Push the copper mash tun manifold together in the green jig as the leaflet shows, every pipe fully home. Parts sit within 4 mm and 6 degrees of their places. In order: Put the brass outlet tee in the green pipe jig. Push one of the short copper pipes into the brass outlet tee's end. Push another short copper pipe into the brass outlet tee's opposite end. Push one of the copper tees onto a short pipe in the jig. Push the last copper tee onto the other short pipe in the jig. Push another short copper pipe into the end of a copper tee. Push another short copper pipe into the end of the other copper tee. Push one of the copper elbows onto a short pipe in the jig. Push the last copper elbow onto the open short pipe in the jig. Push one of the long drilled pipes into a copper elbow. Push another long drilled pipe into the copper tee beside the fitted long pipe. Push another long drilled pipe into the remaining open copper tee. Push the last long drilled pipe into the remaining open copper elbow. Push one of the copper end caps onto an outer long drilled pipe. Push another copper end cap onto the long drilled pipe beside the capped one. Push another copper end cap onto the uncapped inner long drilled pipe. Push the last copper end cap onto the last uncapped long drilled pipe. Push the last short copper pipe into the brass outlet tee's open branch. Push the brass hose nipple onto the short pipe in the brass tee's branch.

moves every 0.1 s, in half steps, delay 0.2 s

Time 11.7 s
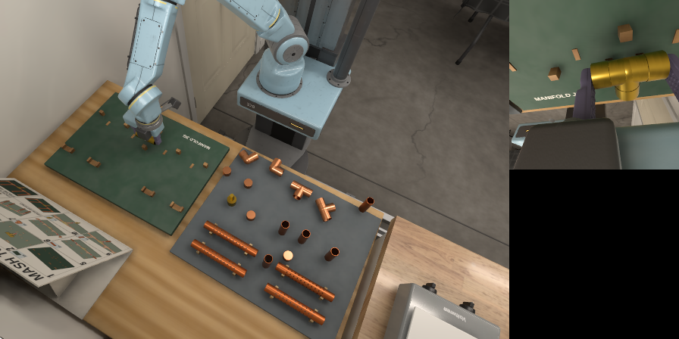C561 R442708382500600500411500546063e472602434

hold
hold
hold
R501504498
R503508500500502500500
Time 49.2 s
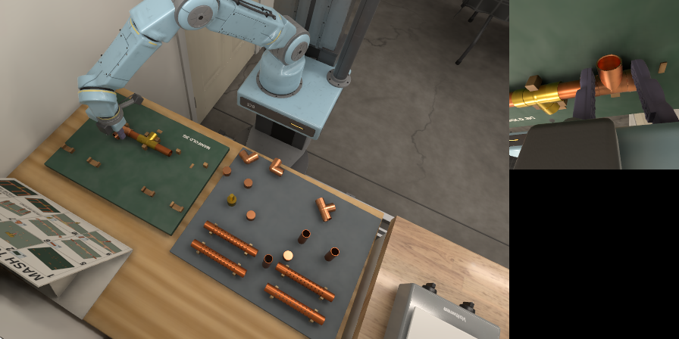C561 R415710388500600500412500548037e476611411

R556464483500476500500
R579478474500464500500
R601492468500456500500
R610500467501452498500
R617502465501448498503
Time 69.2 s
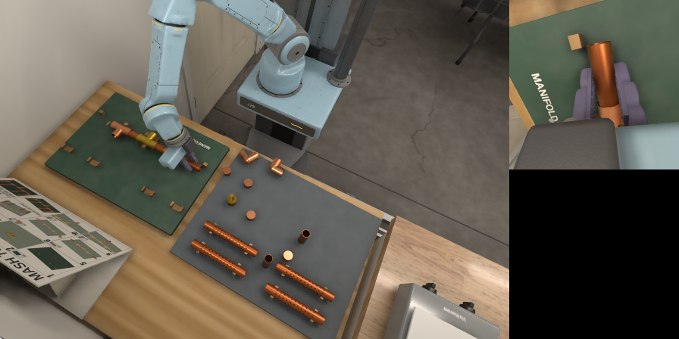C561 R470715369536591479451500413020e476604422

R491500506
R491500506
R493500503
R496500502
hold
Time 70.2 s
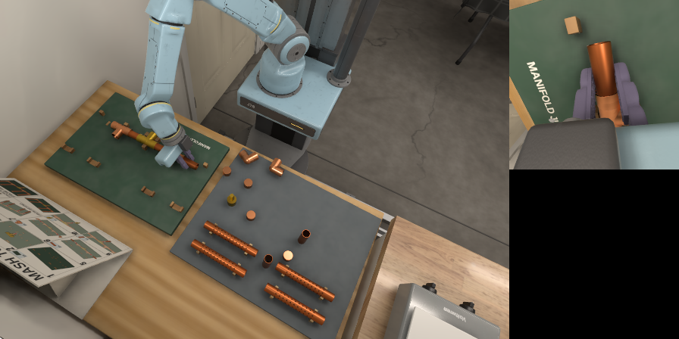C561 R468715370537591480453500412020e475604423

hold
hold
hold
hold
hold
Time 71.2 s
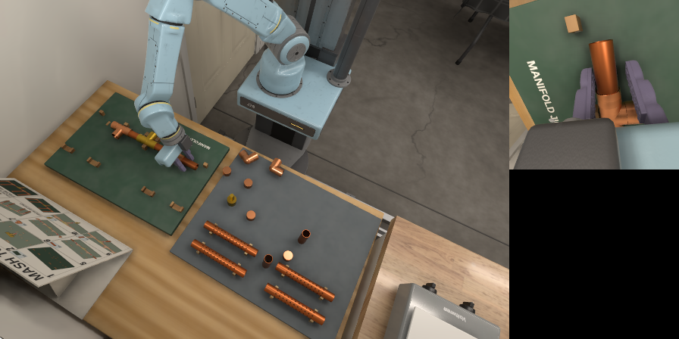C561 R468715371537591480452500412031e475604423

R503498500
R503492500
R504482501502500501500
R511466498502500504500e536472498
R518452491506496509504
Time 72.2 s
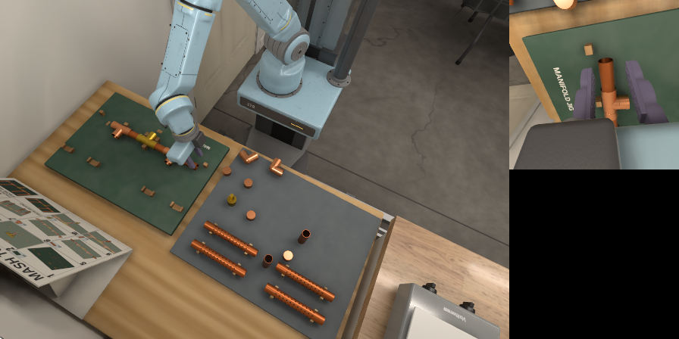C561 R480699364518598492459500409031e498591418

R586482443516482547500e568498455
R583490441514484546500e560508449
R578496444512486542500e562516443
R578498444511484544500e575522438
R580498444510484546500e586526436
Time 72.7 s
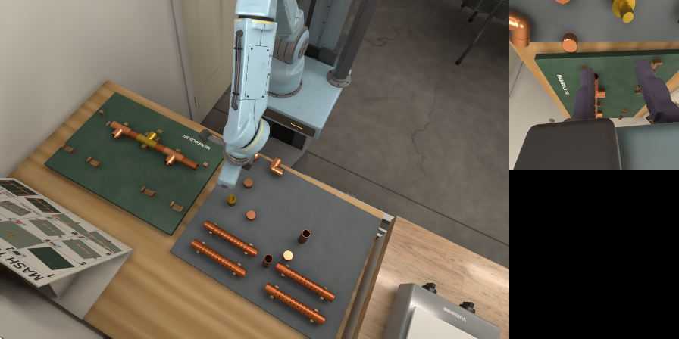C561 R502694349476597507474500404040e516591406

R584498442510484546500
R588500437507482549500
R592502435508482552500
R593508436505482552500
R591518436503482551500
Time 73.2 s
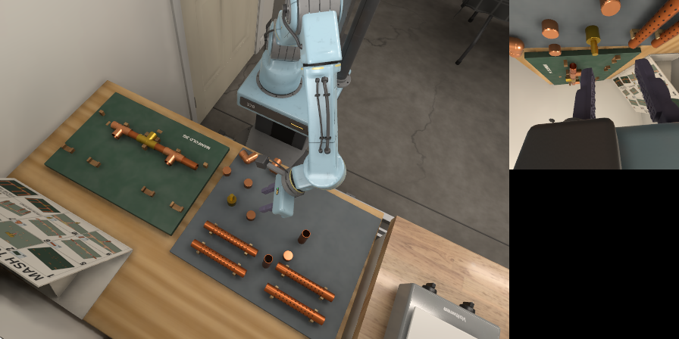C561 R525693333435576507489500401040e542602388

R580522444501484547500
R566522454501486540500
R546518469502490528500
R528512481500492517500
R511506491499496509500
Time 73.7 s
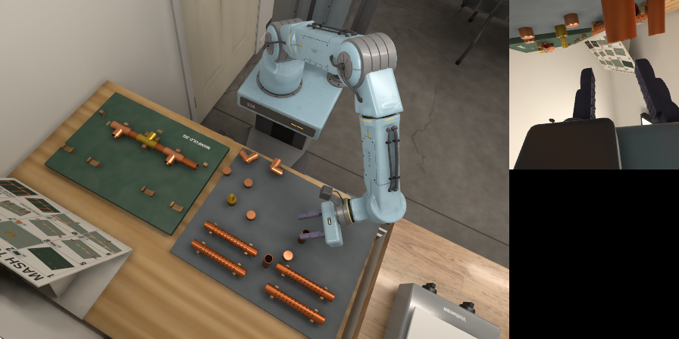C561 R545698319411546498502500400040e570622378

hold
hold
hold
hold
R500502500
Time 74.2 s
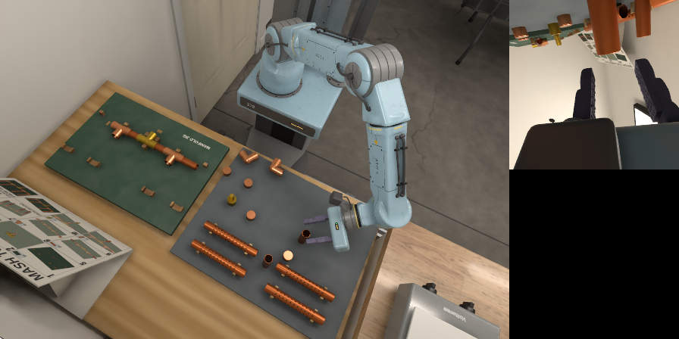C561 R547699318409542496504499400040e572624377

R500510500
R500524500
R502540501
R502550501
R501546496
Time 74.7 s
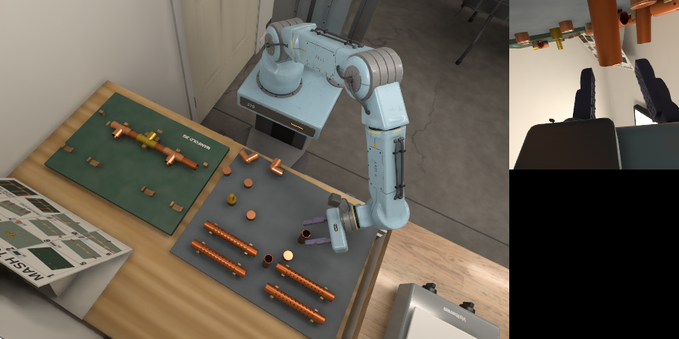C561 R547704318409542496504500400040e573628376

R500536493
R500522493
R500508493
R501504496
hold
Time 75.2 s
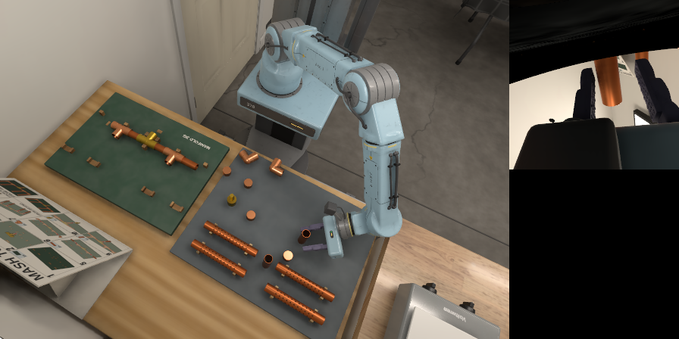C561 R547712316409542496504500400040e574634373

hold
R500498500501500498460
hold
R500500500500500500500
hold
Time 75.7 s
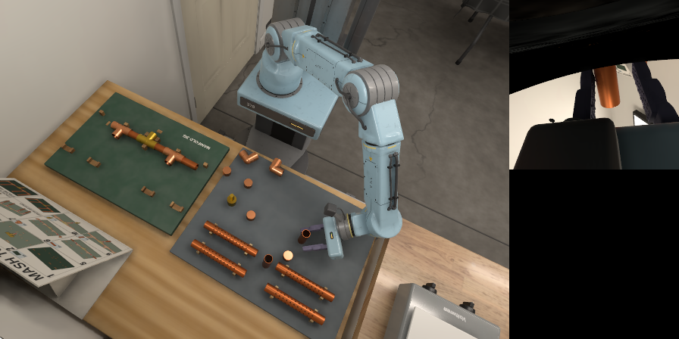C561 R547712316410543496504500400027e574634373

hold
hold
hold
hold
R496494502501502498500
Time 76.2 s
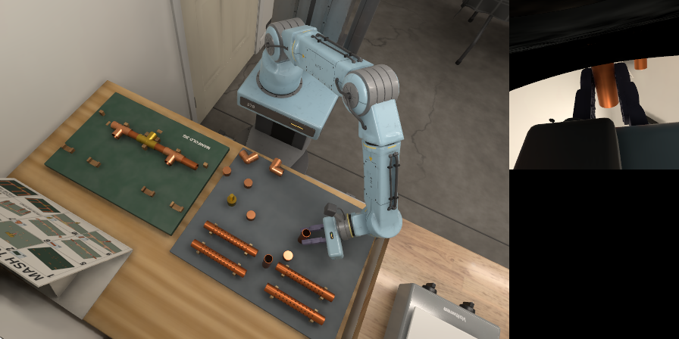C561 R547712316410542496504500400020e574634373

R490484508500508497500
R473470518499522492500
R457458531499536484500e447460502
R436444543498550479500e425446506
R423436554494562474500
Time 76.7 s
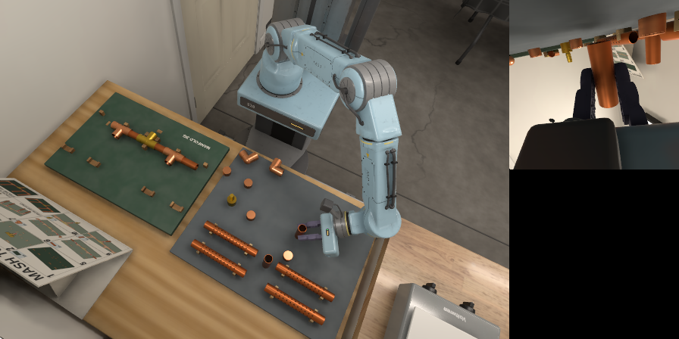C561 R542706320413548510489499401020e567628373

R417430559488570472500
R417432559487572474500
R416442558483572476500
R413454559479574478500
R403468562475576480500
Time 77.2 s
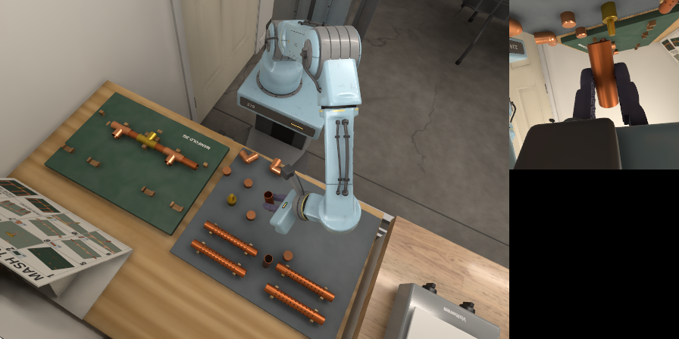C561 R520689335447570548432499426020e543612380

R402484561473572483500
R399494561472572488500
R397500560470574491500
R397502557468572497500
R394502558469572503500
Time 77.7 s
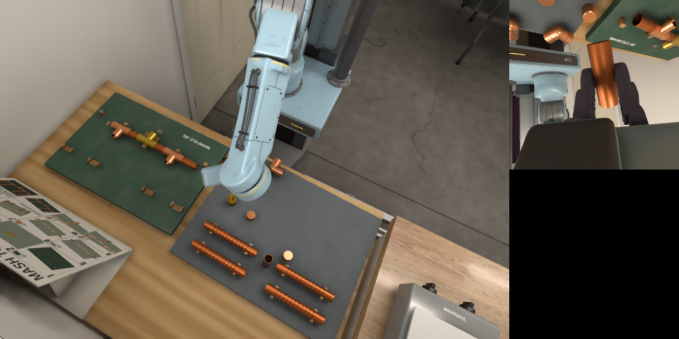C561 R494685352494588548401500488020e518600394

R394500558469572505500
R391502556470572508500
R391500556471570514500
R388500556475570519500
R387500558478570521500
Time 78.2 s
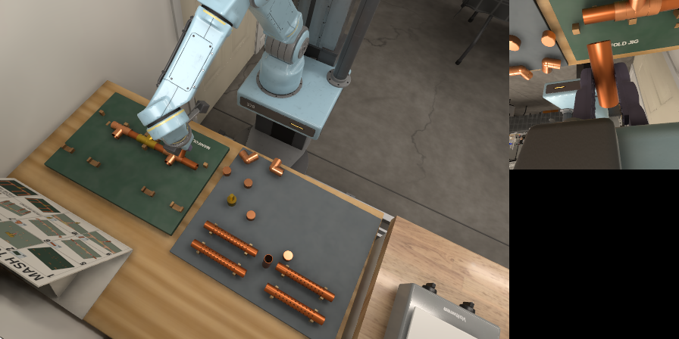C561 R464686367511598517416500554020e504593409

R388500556480570522500
R386502559483572527500
R386506559487570530500
R385510561491572530500
R386514562496570531500
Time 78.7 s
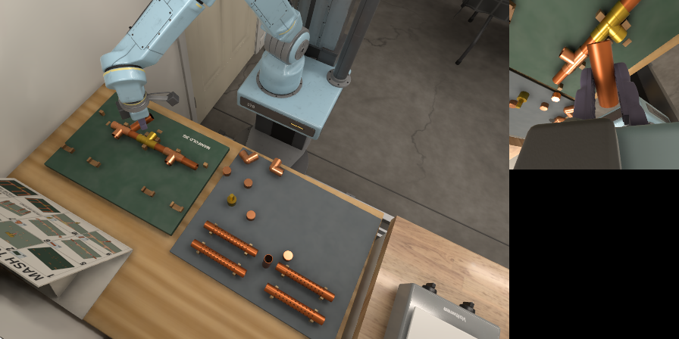C561 R432686383492600497469500595020e497593416

R386518562500570532500
R393522559504568532500
R405532553507560529500
R425544541507546522500
R452558527505530513500
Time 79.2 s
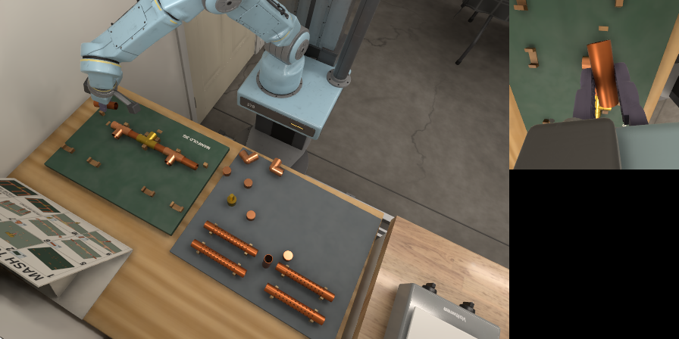C561 R402692400467594511533500594020e489604406

R475570514504516508500
R492568504503506502500
R503558500
R504540498
R504522498500500500500
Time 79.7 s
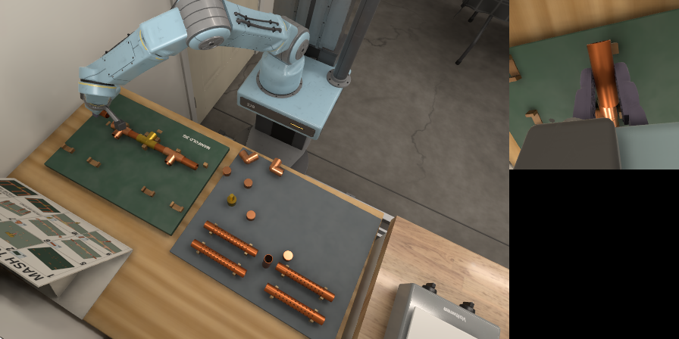C561 R395709404463591520548500588020e482617398

hold
R501502498
hold
hold
hold
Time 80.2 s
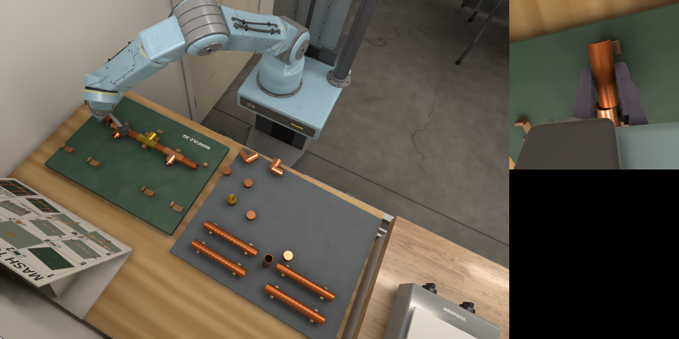C561 R396712404463591520548500588020e481619397

R501502498
R501504496
R502506494502500501500
R503506492
R503508492
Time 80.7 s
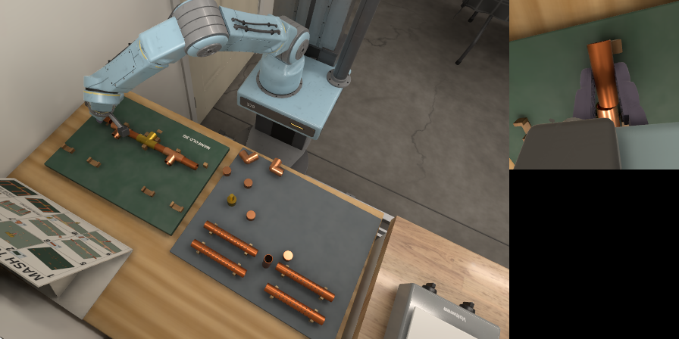C561 R396712403463591520548500588020e481619397

R503508495
R505506496
R506506495
R509504494
R509500494
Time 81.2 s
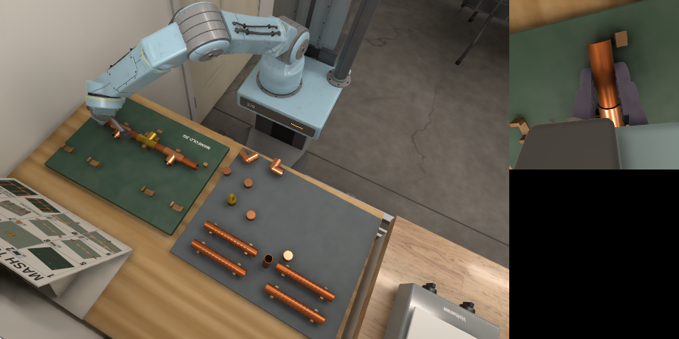C561 R397714401463590520548500588020e482620395

R509498497
R509500497
R511500495
R509500494
R508500496
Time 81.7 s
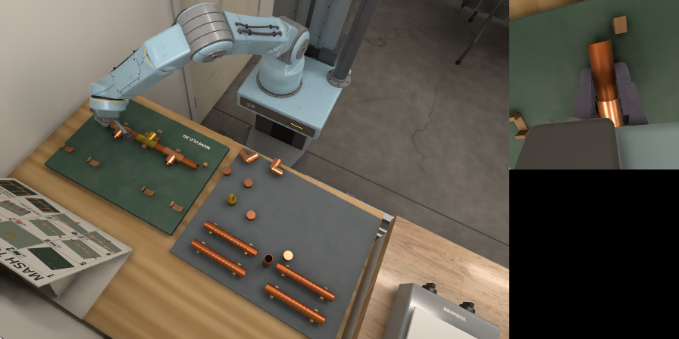C561 R400715400463591520548500588020e484620393

R508500496
R507498497
R504500498
R504500498500500500500
hold
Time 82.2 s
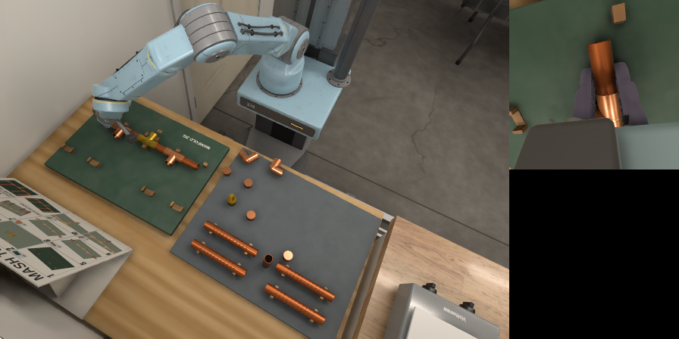C561 R401715400462590521548500588020e485619393

hold
R500500500
hold
hold
hold
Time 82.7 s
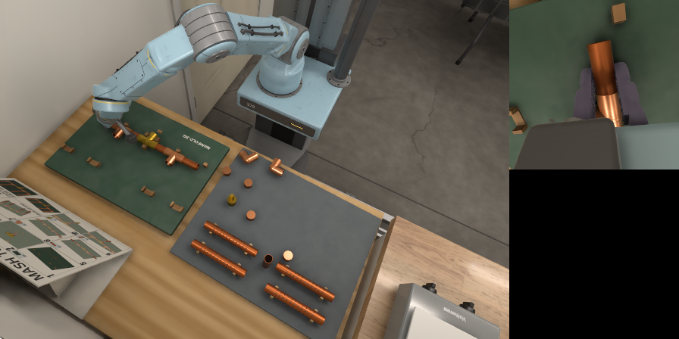C561 R401715399462590521548500588020e485619393

R501500498500500500511
hold
hold
hold
hold
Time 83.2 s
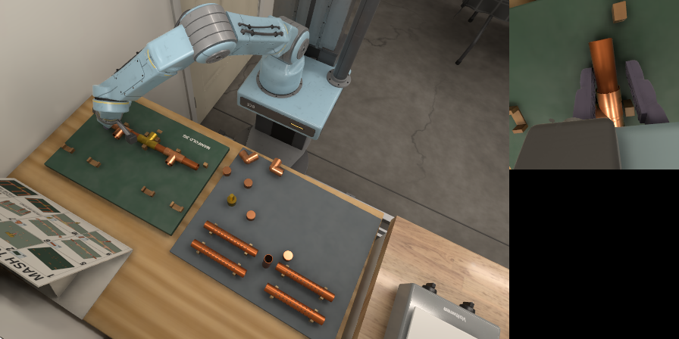C561 R401715399463590521548500588031e485619393

hold
hold
R501498498
R500492497
R498480496
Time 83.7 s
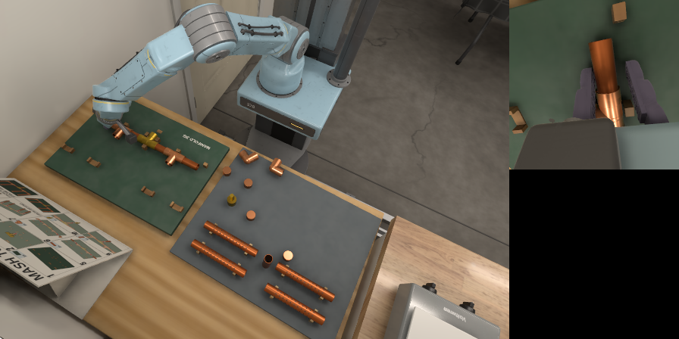C561 R401714399463590521548500588031e485619393

R500464497500498500500
R507454497500494500503
R526450494498482499500
R549454485498468496508
R575466479499452492500
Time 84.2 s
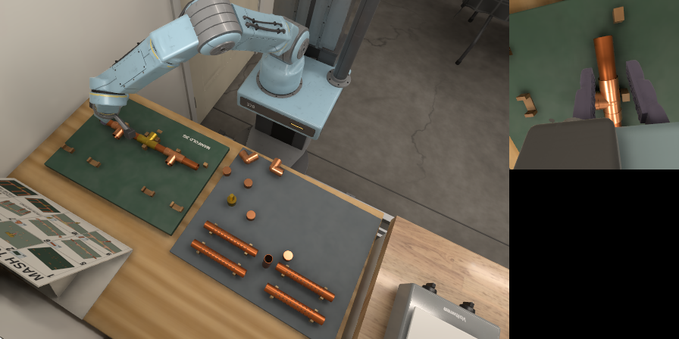C561 R404705398462591517541500591034e490612396

R600476472498438489504
R613484471498430489500
R618490470501426488500
R621496470502426487500
R624498469504424488500
